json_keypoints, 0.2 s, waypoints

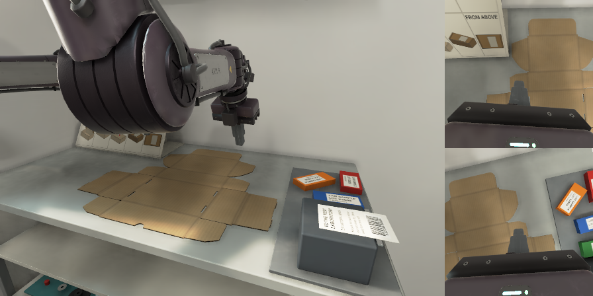R 590 -163 920, 37 0 -93, 0 -100 0, 0. L 554 137 919, 37 0 -93, 1 -100 0, 0. Base. Camera -5 -414 1123, 84 43 -33, 46 -89 0
{"right": {"points": [544.9, -163.2, 1031.3, 589.7, -152.6, 920.1, 589.8, -172.6, 920.0]}, "left": {"points": [508.6, 136.6, 1029.9, 553.7, 127.0, 918.7, 553.5, 147.0, 918.7]}, "base": [0.0, 0.0, 0.000]}

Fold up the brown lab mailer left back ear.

{"right": {"points": [545.6, -161.9, 1013.6, 590.3, -150.8, 902.4, 590.4, -172.2, 902.3]}, "left": {"points": [509.3, 137.8, 1011.2, 554.3, 128.1, 900.0, 554.2, 148.1, 900.0]}}
